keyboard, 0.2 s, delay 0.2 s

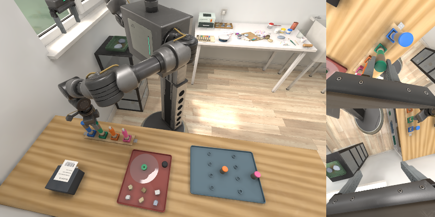R -467 295 784, -6 100 7, -23 5 -97, 110. L -398 708 456, 0 100 0, -32 0 95, 29. Base. Camera 1646, -1 78 63, 100 2 0

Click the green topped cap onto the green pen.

L> f8 x29
